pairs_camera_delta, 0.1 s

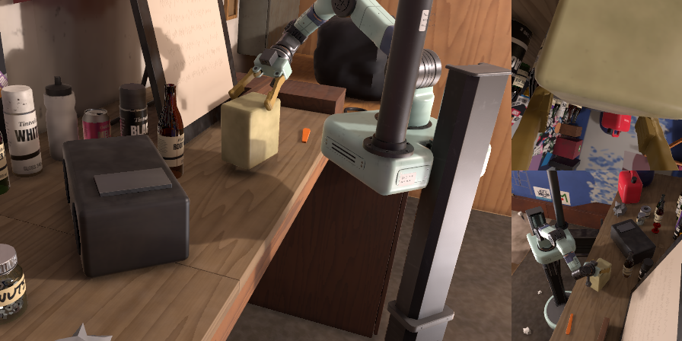R -11 -173 1175, -51 79 -33, 80 30 -52, 91. Camera 517, 7 -91 -42

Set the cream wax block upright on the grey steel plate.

position x=+2 y=-2 z=-3 rotation rx=+0.1 ry=+0.0 rz=+0.0 grip=-14
